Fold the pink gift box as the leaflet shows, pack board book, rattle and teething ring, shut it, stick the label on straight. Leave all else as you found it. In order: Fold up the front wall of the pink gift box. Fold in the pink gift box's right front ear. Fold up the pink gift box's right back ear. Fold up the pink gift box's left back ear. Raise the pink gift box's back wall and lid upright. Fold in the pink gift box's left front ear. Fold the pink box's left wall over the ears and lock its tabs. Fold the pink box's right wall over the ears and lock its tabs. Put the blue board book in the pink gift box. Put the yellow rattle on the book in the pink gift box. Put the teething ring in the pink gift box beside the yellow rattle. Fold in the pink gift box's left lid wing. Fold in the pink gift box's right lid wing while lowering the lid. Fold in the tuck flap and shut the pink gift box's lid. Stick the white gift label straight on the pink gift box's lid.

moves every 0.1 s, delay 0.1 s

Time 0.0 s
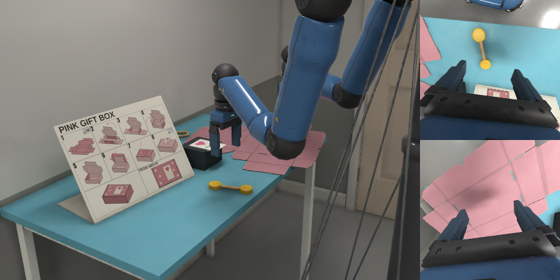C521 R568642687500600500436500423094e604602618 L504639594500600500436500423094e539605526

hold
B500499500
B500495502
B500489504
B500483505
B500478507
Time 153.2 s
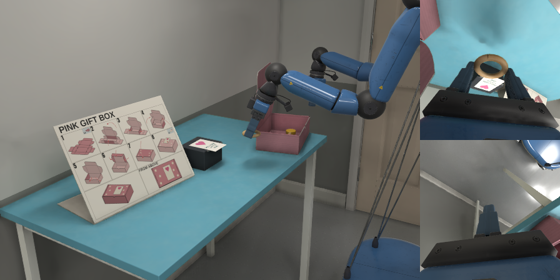C521 R610661784487599489530493405000e674611733 L529645650463593508479500402064e622612622

L547502526500503500500
L543502533500503500500
L535502540500503499500
L526503546501504499500
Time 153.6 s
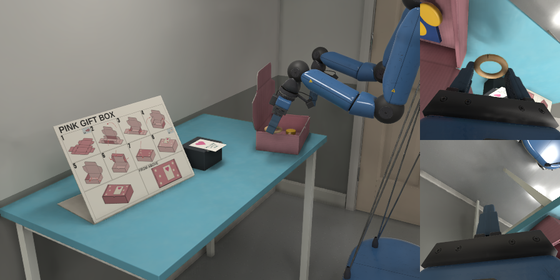C521 R610661783487599489530494405000e674611733 L549646663463593509475499403064e636615620

L516503551501504500500
L508502554500503500500
L503501555500503500500
L501502554501504500500
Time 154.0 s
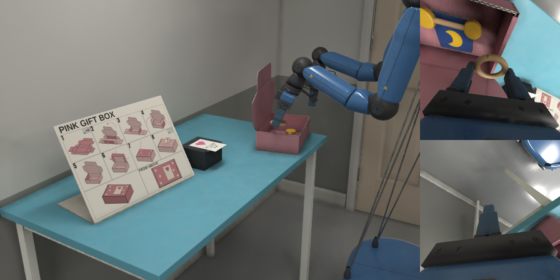C521 R610661783487599489530494405000e674611733 L555647686464593511470499405064e634615626

L501506552501504500500
L501511548
L500523533501502500500
L500536516
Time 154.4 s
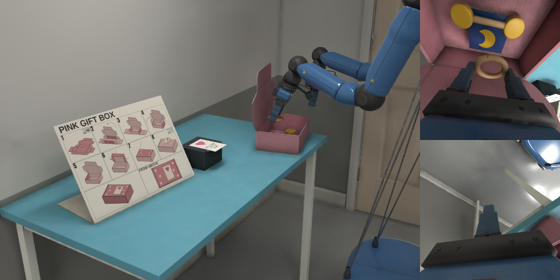C521 R610661784487599489530494405000e674611733 L556651708464593513466500406064e627610639

L500540505
L500536500
L500525498500500500500
L500513498
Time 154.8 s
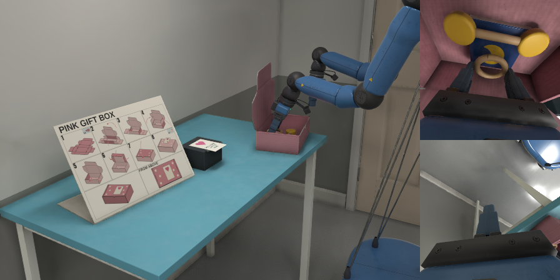C521 R610661783487599489530494405000e674611733 L556667710465593513465500406064e627610641

L500505499
L500502500500500500516
hold
hold
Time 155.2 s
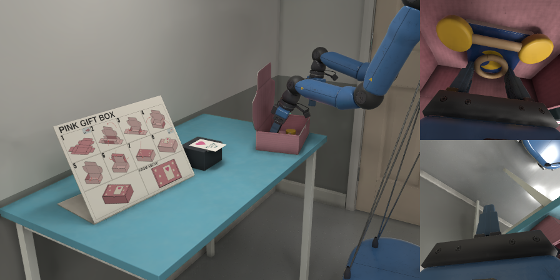C521 R610661784487599489530493405000e674611733 L556670710465593513465500406064e627610641

hold
hold
hold
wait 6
R485491495497496504510 L499482500
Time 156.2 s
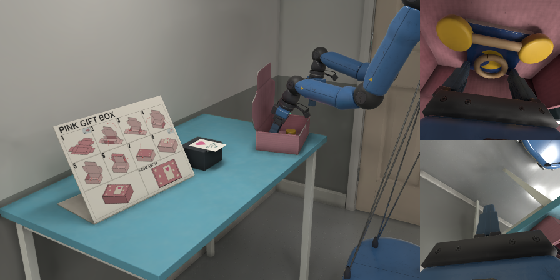C521 R610661783487599489530494405000e674611733 L556670710465593513465500406080e627610641

R469482490494491508514 L499463500
R462478488492489510500 L500454498500501500500
R460477487491489510515 L499452496501504501497
R459476486491488511500 L497460490502510502500
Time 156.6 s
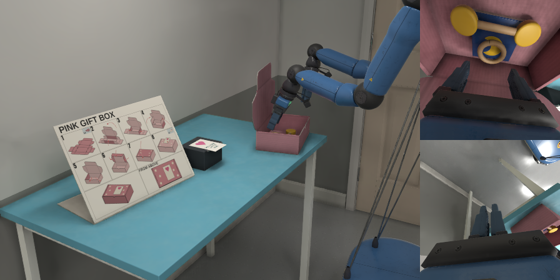C521 R599655780479596480541490410014e669609737 L556656710465593514464500407080e627610640

R459475486491488511505 L496472483503515504500
R463474485491489511500 L495480479504516505500
R466474483491488511505 L496484479504517505497
R469475481491488511500 L496486480504517505500
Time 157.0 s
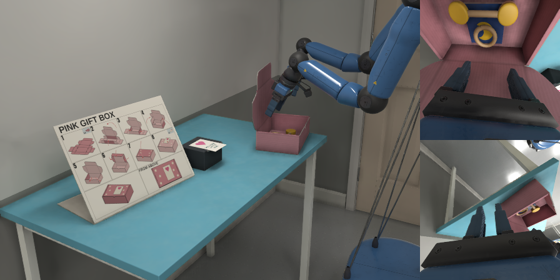C521 R581644774469587462559486420023e659602743 L554642703463590525447502415077e629612634

R473475480491489511504 L496486480504517505500
R477475479491489511500 L496486480504517505500
R479474478491488511505 L496486480504518505497
R483474476491488511500 L496485479504518504500
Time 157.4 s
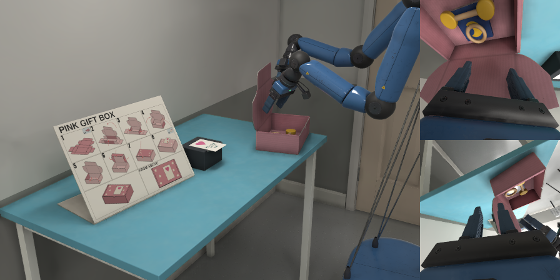C521 R569633764464575445574487434032e652597747 L552636694465585540426502433074e632614626

R485474475491488511505 L496485479504517504500
R487475474491488511500 L497486480504517505500
R488474474491489511500 L497486480504517505497
R490475475491489511500 L497486479504517505500
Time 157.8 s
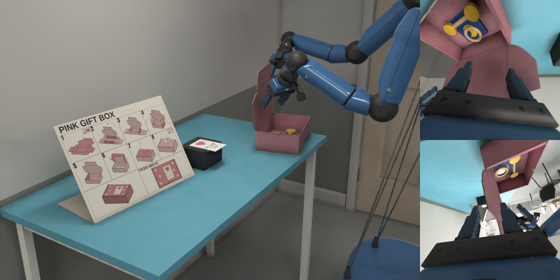C521 R562622753465560428587493451042e646593748 L551629685472579554411499455071e633615621

R491478478492490510500 L496485479504517505500
R495487487495494505500 L496486480504517504500
R498496496 L495487480504518504497
L493488481504518504500
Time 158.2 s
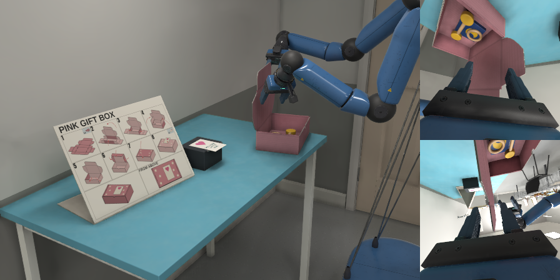C521 R558613744469548418593500464042e642590747 L549623676483574565402495480068e629614619

L491490482504517504500
L486493483503517503500
L481497485503518501500
L472506492502517499500
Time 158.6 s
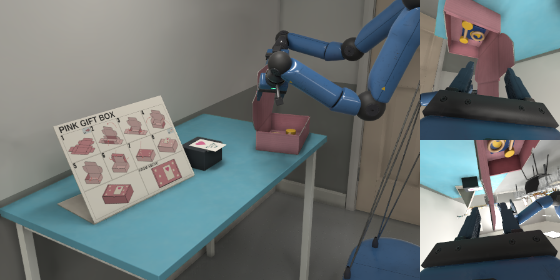C521 R558613744469547418593500464042e642590747 L545618668498569572401489507065e618611617

L463514499500514497497
R500500500 L460518505499510496497
L461521509498507495497
L466520510497505496497
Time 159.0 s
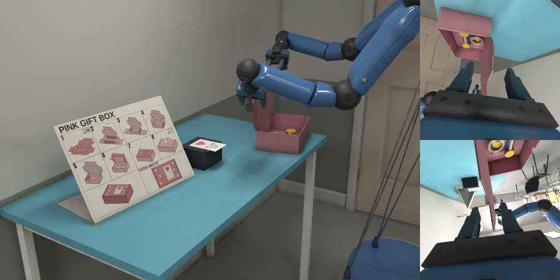C521 R558613744469547418593500464042e642590747 L530623666517567572405493529065e598601618

L471517509497503497500
L478513507498502497500
L488507503
hold
